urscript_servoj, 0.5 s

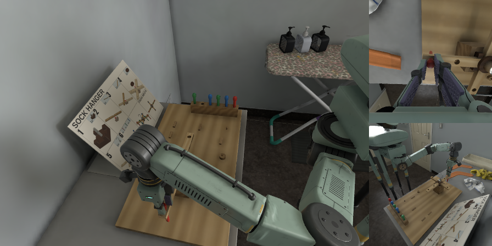R joints -64 109 74 86 -109 -106 162, 721 159 163, 0 0 -100, -17 -99 0, 16. Torso joints 591. Base. Camera 600 451 757, 9 -71 -70, -100 -4 -9
servoj([-1.1201, 1.9072, 1.2910, 1.5062, -1.9063, -1.8577, 2.8255])
rq_move(221)
set_torso([0.591])
set_base([0.000, 0.000, 0.0000])

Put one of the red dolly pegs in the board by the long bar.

servoj([-1.1255, 1.8889, 1.2958, 1.5260, -1.8933, -1.8457, 2.8177])
rq_move(191)
